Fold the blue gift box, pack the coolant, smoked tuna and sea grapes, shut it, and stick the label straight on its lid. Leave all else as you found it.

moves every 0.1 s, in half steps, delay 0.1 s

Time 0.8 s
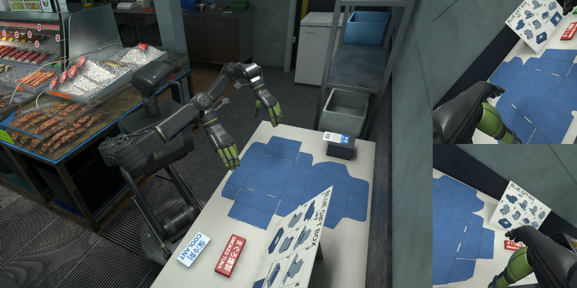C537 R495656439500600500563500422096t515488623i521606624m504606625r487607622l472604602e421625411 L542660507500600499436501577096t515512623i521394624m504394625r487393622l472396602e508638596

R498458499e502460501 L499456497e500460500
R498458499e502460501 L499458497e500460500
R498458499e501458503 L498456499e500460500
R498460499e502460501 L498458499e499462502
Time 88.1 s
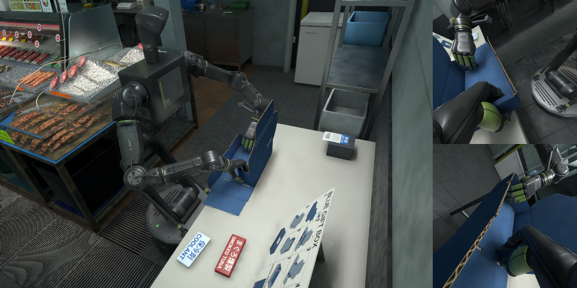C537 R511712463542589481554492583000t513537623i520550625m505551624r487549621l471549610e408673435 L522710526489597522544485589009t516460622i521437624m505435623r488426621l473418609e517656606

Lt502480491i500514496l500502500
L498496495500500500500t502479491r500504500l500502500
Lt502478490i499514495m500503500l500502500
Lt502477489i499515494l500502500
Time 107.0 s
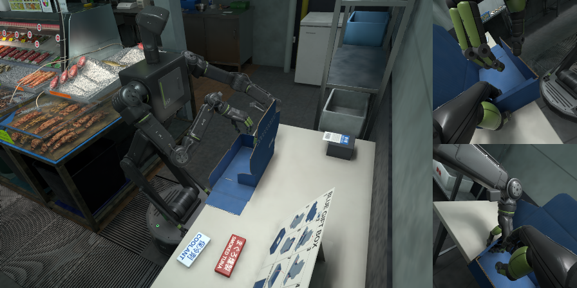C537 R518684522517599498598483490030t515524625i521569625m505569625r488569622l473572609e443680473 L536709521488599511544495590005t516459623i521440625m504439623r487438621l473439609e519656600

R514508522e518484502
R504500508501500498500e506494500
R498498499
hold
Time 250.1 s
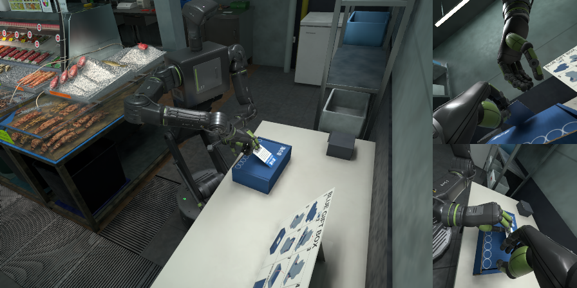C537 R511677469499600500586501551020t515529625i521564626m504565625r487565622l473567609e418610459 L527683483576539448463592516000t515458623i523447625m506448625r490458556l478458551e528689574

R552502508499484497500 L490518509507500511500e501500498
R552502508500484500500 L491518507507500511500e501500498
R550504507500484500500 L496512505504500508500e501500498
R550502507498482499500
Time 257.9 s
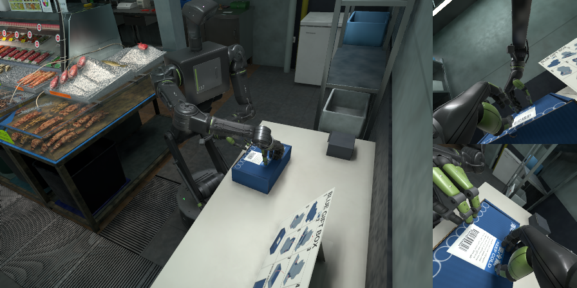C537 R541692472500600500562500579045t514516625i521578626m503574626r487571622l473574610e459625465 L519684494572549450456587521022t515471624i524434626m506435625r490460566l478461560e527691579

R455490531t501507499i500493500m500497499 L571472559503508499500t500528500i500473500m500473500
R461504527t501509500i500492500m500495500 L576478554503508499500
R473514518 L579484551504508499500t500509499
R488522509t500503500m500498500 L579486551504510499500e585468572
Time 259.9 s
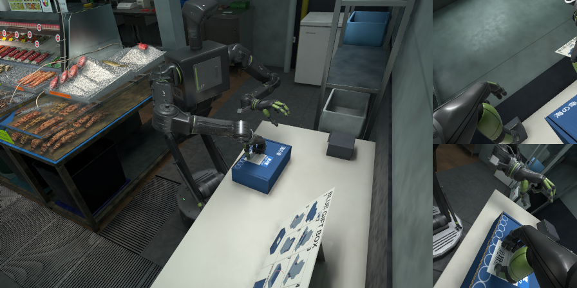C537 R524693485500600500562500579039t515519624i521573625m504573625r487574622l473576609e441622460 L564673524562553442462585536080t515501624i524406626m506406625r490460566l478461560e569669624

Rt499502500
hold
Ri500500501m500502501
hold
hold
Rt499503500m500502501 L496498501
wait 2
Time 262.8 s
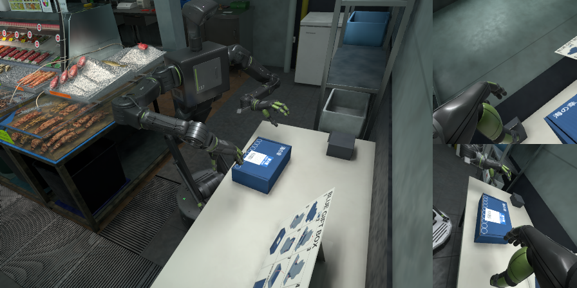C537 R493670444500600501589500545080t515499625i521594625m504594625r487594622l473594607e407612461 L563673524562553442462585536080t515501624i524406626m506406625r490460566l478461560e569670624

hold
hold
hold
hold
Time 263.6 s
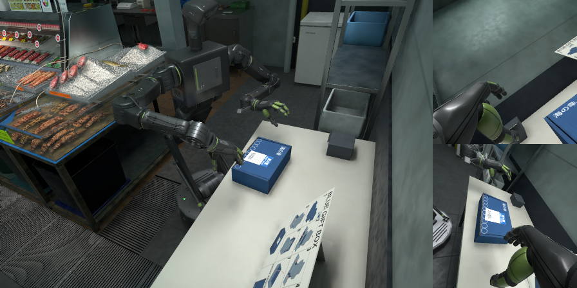C537 R493670444500600500589500545080t515499625i521594625m504594625r487594622l473594607e407612461 L563673524562553442462585537080t515501624i524406626m506406625r490460566l478461560e569670624

done
